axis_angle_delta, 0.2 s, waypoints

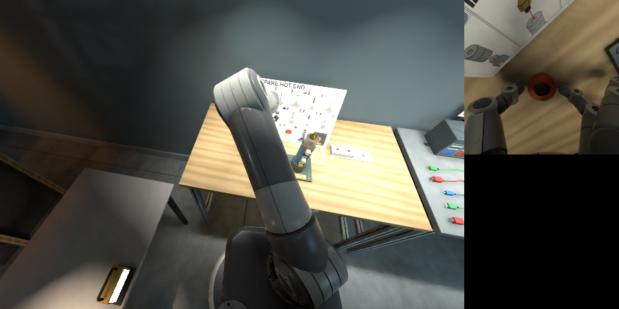R 636 67 828, 0 1 -100, -79 -62 0, 67, tips 0 -47 176, 30 124 158, 0 44 178, -30 124 158. Base. Head 4 55. Camera 12 162 1605, 58 4 -82, 7 -100 0

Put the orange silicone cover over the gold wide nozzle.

position: 0.0 0.0 -0.5; rotation: -0.01 -1.00 0.06 0.2; gripper: 6.7; thumb: 0.0 0.0 0.0; index: 0.0 0.1 -0.1; middle: 0.0 0.0 0.0; ring: 0.0 0.1 -0.1
base: 0.0 0.0 0.0
